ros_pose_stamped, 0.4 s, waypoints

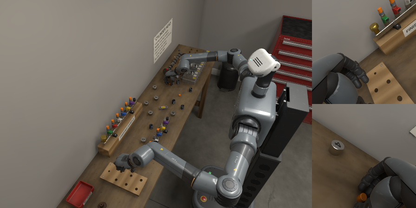R 625 -391 16, 0 1 -100, 97 -24 0, 21, tips 17 28 123, 25 66 124, 6 65 124, -13 40 67. L 560 463 161, 0 0 -100, -100 7 0, 41, tips 17 -18 124, 26 -75 124, 6 -76 125, -13 -40 67. Base. Camera 211 963 1194, 26 -66 -71, -93 -36 0
right_pose: {position: {x: 0.6247, y: -0.3913, z: 0.0163}, orientation: {x: -0.787, y: -0.616, z: -0.004, w: 0.003}}
right_gripper: {position: 0.0208}
right_thumb: {thumb_x: 0.0168, thumb_y: 0.0280, thumb_z: 0.1234}
right_index: {index_x: 0.0252, index_y: 0.0660, index_z: 0.1245}
right_middle: {middle_x: 0.0056, middle_y: 0.0647, middle_z: 0.1245}
right_ring: {ring_x: -0.0131, ring_y: 0.0401, ring_z: 0.0669}
left_pose: {position: {x: 0.5602, y: 0.4633, z: 0.1615}, orientation: {x: 0.684, y: -0.730, z: -0.001, w: 0.002}}
left_gripper: {position: 0.0412}
left_thumb: {thumb_x: 0.0171, thumb_y: -0.0178, thumb_z: 0.1240}
left_index: {index_x: 0.0261, index_y: -0.0751, index_z: 0.1242}
left_middle: {middle_x: 0.0056, middle_y: -0.0759, middle_z: 0.1247}
left_ring: {ring_x: -0.0131, ring_y: -0.0403, ring_z: 0.0666}
base: {forward: 0.0000, left: 0.0000, turn_left: 0.000}

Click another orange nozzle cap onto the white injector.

right_pose: {position: {x: 0.6248, y: -0.3912, z: 0.0143}, orientation: {x: -0.787, y: -0.617, z: -0.003, w: 0.003}}
right_gripper: {position: 0.0093}
right_thumb: {thumb_x: 0.0165, thumb_y: 0.0322, thumb_z: 0.1234}
right_index: {index_x: 0.0250, index_y: 0.0595, index_z: 0.1245}
right_middle: {middle_x: 0.0056, middle_y: 0.0565, middle_z: 0.1245}
right_ring: {ring_x: -0.0131, ring_y: 0.0401, ring_z: 0.0672}
left_pose: {position: {x: 0.5600, y: 0.4637, z: 0.1611}, orientation: {x: 0.683, y: -0.730, z: -0.003, w: 0.001}}
left_thumb: {thumb_x: 0.0170, thumb_y: -0.0178, thumb_z: 0.1240}
left_index: {index_x: 0.0257, index_y: -0.0743, index_z: 0.1241}
left_middle: {middle_x: 0.0056, middle_y: -0.0757, middle_z: 0.1240}
left_ring: {ring_x: -0.0133, ring_y: -0.0400, ring_z: 0.0662}
base: {forward: 0.0000, left: 0.0000, turn_left: 0.001}
